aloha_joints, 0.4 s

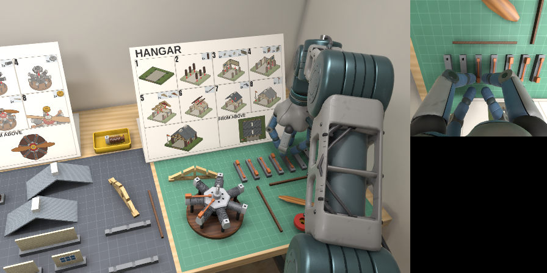R joints 54 -20 51 69 0 60 -70, 569 -406 45, 0 0 -100, 80 60 0, 23, tips 0 -21 158, 21 0 158, 0 21 158, -21 0 157. Torso joints 574. Base. Camera 74 101 688, 65 -33 -68, -42 -91 5
[0.938, -0.350, 0.897, 1.203, -0.006, 1.043, -1.230, 0.14, 0.000, -0.021, 0.158, 0.021, 0.000, 0.158, 0.000, 0.021, 0.158, -0.021, 0.000, 0.157, 0.574, 0.000, 0.000, 0.000]

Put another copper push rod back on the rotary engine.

[0.938, -0.350, 0.913, 1.209, -0.006, 1.019, -1.230, 0.14, 0.000, -0.021, 0.157, 0.022, 0.000, 0.157, 0.000, 0.021, 0.158, -0.020, 0.000, 0.157, 0.574, 0.000, 0.000, 0.000]
